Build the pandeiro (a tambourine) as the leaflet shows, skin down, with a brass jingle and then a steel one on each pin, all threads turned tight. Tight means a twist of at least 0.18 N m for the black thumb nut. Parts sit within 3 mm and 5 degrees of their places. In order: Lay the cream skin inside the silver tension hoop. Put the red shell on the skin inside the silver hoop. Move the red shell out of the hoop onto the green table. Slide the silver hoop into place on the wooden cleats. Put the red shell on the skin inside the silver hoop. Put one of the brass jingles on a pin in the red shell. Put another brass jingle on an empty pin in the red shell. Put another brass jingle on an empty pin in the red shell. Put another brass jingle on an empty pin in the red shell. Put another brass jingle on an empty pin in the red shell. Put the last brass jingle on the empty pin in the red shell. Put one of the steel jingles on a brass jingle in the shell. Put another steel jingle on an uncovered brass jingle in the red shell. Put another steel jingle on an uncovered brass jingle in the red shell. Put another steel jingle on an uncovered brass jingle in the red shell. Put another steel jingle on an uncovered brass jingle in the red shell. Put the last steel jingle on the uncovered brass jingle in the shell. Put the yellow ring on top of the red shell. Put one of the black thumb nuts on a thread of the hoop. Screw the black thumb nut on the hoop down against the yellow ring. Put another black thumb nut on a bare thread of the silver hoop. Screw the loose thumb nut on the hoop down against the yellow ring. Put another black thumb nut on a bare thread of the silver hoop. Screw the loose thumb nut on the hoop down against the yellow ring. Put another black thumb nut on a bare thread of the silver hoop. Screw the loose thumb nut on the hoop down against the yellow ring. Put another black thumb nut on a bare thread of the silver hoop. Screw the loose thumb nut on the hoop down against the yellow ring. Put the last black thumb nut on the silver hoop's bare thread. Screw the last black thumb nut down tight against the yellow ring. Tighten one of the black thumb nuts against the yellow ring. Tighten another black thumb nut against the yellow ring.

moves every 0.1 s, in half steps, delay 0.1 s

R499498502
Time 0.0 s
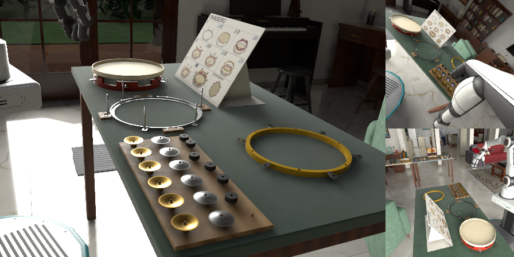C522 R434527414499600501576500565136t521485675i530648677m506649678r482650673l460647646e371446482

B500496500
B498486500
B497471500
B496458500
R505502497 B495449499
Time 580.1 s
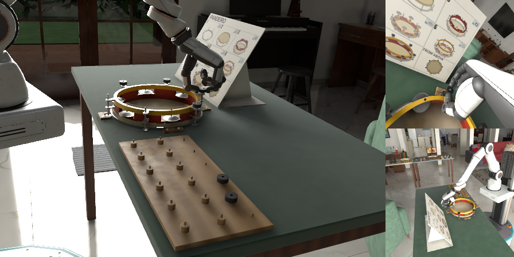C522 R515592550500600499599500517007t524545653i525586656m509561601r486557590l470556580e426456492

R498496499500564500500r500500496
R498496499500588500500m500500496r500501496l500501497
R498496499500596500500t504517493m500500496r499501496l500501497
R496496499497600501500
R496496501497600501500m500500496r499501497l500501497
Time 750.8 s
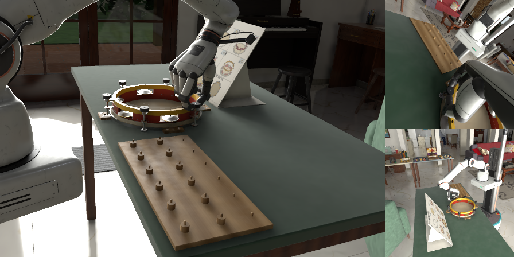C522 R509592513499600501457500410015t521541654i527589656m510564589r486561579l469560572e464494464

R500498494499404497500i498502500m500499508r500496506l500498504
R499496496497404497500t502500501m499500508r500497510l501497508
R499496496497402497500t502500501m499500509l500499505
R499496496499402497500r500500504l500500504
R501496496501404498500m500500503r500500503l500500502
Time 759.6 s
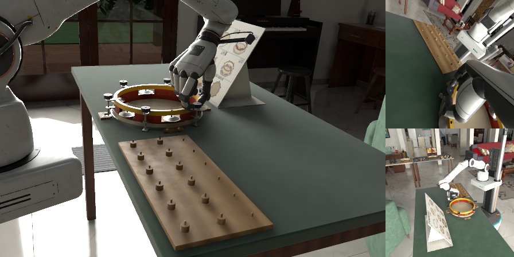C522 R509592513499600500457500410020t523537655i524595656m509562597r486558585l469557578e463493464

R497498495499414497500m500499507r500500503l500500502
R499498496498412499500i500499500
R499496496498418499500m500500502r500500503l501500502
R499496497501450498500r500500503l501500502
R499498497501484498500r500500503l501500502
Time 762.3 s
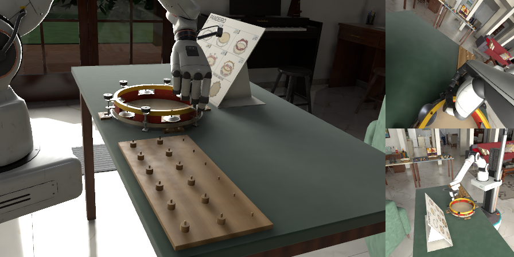C522 R510592513501600499513499401006t521547654i525586656m509562596r486557586l470557577e456486464

R498498499501558503500t507517493m500500496r499501496l500501497
R498498499501556503500t509517493m500501496r499501497l500501497
R498498499502542501500
R503498499500526500500t509517492m500502498r500502498l500501499
R503498499500520500500
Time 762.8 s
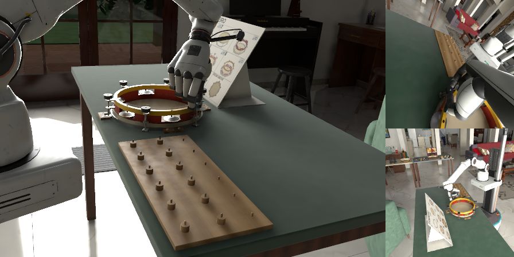C522 R509592513500600499467499406006t520546654i525585656m509563590r486558581l469559573e462495465

R504498499502520501500
R503498497502520501500i503484492r499502499
R503498497502522501500
R503498499500536500500
R503498499500546500500
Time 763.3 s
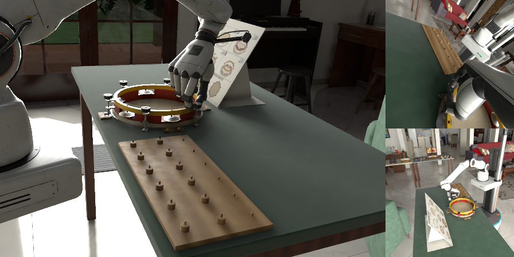C522 R510592513500600499448499415006t521547654i525585656m509564589r485561579l469560572e466498464

R503498499502532501500
hold
Rt511517493
R499498497500500500500
hold
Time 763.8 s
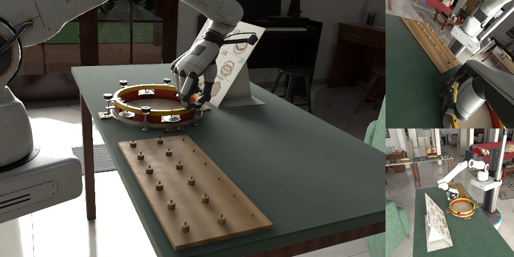C522 R510592513500600498433499426007t519547654i525585656m509564589r485561579l469560572e468499463

hold
hold
hold
Rt509514495i502488495
Rt503505498i501496498
R503498497t499500500i500501500
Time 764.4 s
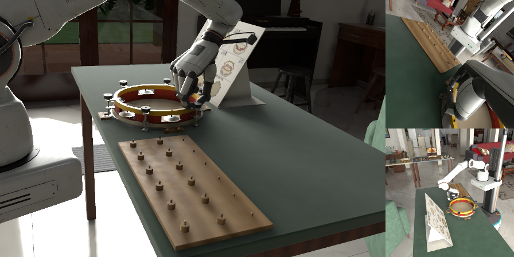C522 R509592514500600498434499425007t520546654i525585657m509564589r485561579l469560572e468499463

Rt499499500
Rt500498500i500501500
Rt501497500i500501500
Rt501493501i499506499m500499502r500499502l500499502
Rt504492501i499507499m500499508l500500504
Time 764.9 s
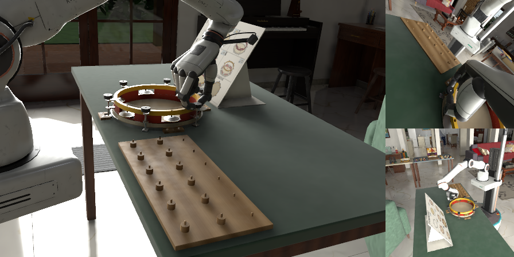C522 R510592513500600498433499426013t519542654i525589657m509564590r485561580l469559573e468499463

Rt504497500m500497510r500497508l500498505
Ri499502500m500498510r500498505l502497508
Ri500500501m499500508r501496506
R499496497t501501500r501498505l501500504
R499492497i500499500m500501503l500500503
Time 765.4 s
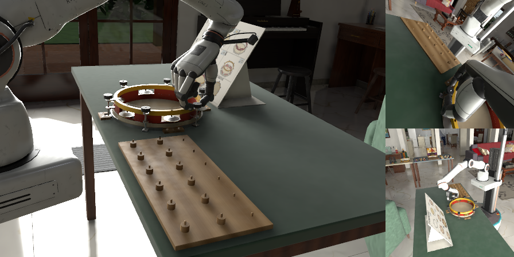C522 R510592513500600498433499426018t523539654i524595657m509562604r486556589l470556582e468499463

R496480499m500500502r500500503
R491464503500496500500r499501502
R473454519500478500500r499501502l501499501
R452452533500458500500r500501502
R438468544500436500500
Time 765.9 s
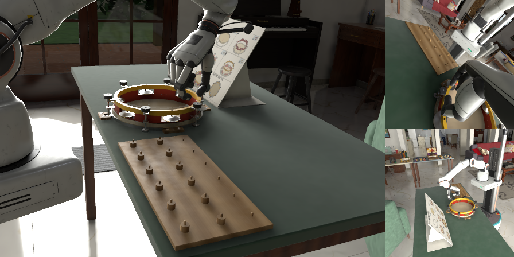C522 R504583518500600499446499416017t524539655i524594656m509561605r486557593l470556585e463494465

R433484548500422500500
R433496546498418499500
R438498544499416497500
R444498539501418498500
R446496538502418501500
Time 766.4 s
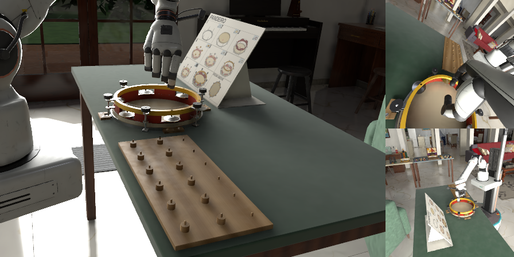C522 R487581531501600499521499402017t524539655i524594656m509561605r486557594l470555585e443486469

R446496538500418500500
R446496538500418500500
R446498540502418501500
R446496538502418501500
R444496539503418499500
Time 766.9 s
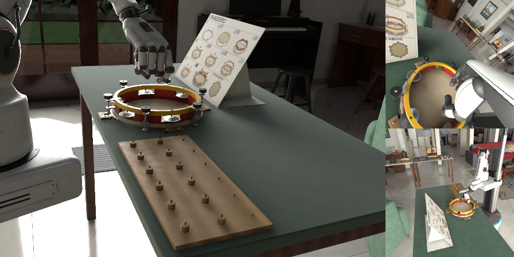C522 R473581542500600498585499447017t524539655i524594656m509561605r486557594l470555585e428473463

R441496542503418499500
R438498546502420501500
R435500549501424503500
R438506546504440501500
R447512536504456501500
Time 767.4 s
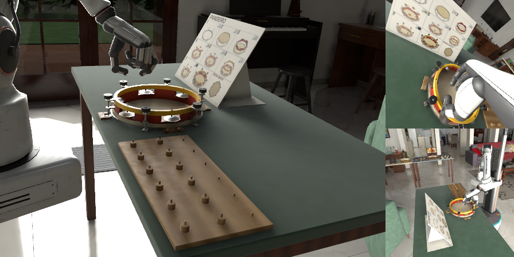C522 R455582555501600498599500517017t524539655i524594656m509561605r486557594l470555585e420465457

R468518523504478501500
R484520512
R494514505
hold
R501498498
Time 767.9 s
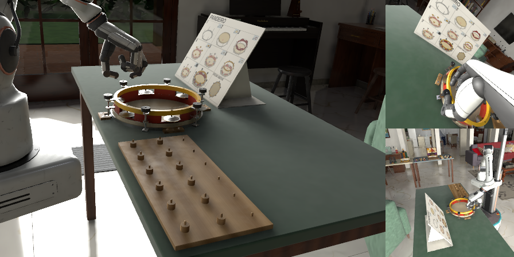C522 R450586559501600499596500526017t524539655i524594656m509561605r486557594l470555585e419467458

hold
hold
R501504498
R499512497
R497518497
R497520497
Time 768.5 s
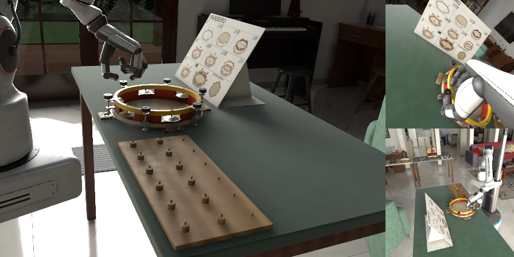C522 R450589559500600499597500526017t524539655i524594656m509561605r486557594l470555585e419468459

R499518496
R501512496
R501504498
hold
hold
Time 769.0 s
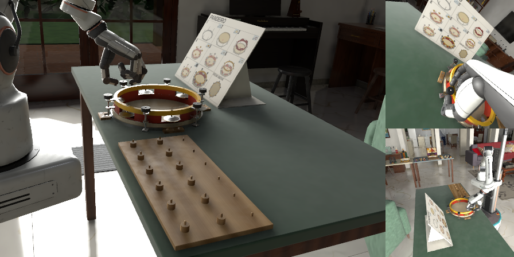C522 R450592559500600499597500526017t524539655i524594656m509561605r486557594l470555585e419469460

hold
Rt501505500i501495500
hold
Rt500504500i500495500
Rt500502500i500495500
Rt499497500i500495500
Ri501495500
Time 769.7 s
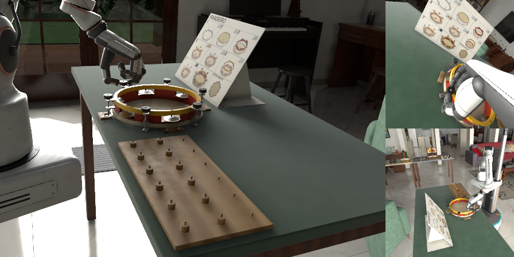C522 R450592559500600499597500526010t524543655i525587657m509561605r486557594l470555585e419469460

Rt500499500i500499500
Rt501508498i501494497m500500498r500500498l500500498
Rt502515495i502488494m500500495r500500496l501500496
Rt502518493i503484491r500500496
Rm500500495r500500496l501501496
